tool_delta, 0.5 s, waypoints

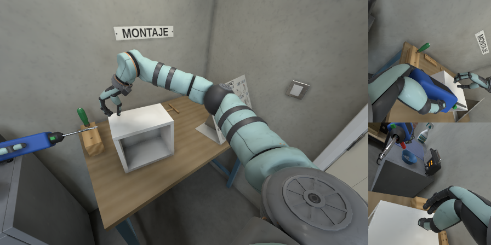R -253 311 450, 0 100 0, -100 0 4, 18, tips 12 24 105, 20 55 106, 5 54 106. L -394 285 256, 87 1 50, 44 -50 -75, 36, tips 16 -12 104, 18 -62 105, 3 -61 105. Base. Head -38 35. Camera 581, 2 61 79, 100 -4 0

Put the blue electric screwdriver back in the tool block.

R501500500500500500501t500500500i500500500m500500500 L500501499500500500485t503482497i499515497m501507498 B501499483
